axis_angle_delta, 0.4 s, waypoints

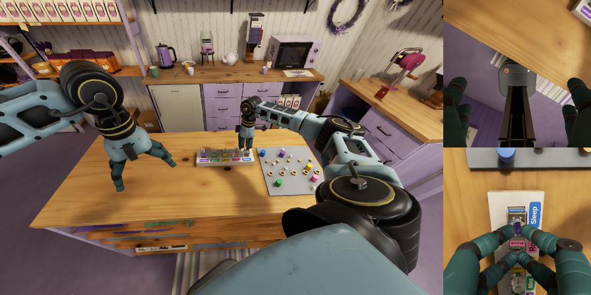R 483 -412 100, -2 5 -100, -86 51 5, 4, tips 19 -9 132, 19 12 132, -19 7 130, -19 -6 130. L 409 8 313, 0 0 -100, 0 -100 0, 112, tips 19 66 131, 19 -66 131, -19 -66 131, -19 66 131. Head -33 47. Camera 112 -37 637, 57 -37 -73, -54 -84 0

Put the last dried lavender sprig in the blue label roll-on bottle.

right position: 0.0 0.0 0.0; gripper: 0.5; thumb: 0.0 -0.1 0.0; index: 0.0 0.1 0.0; middle: 0.0 0.1 0.0; ring: 0.0 -0.1 0.0
left position: 0.0 0.0 0.0; rotation: 0.28 -0.06 0.96 0.1
